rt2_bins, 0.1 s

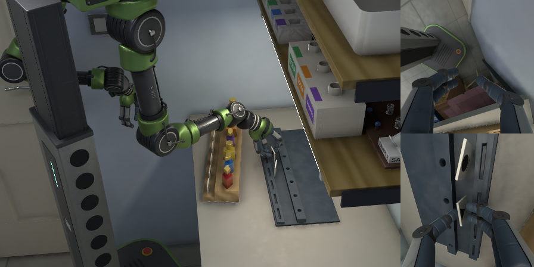R 560 -206 843, 29 -12 -95, -88 37 -31, 11, tips 0 -22 146, 12 6 146, -12 6 145. L 212 219 897, 0 -1 -100, 87 50 0, 31, tips 0 25 146, 12 -23 147, -12 -24 147. Base. Camera -478 -1453 2108, 41 70 -59, 84 -54 -5

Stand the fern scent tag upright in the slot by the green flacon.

0 128 128 128 128 128 128 255 128 128 128 128 127 128 128 128 128 128 128 128 128 128 128 191 128 128 128 128 128 128 128 128 128 128 128 128
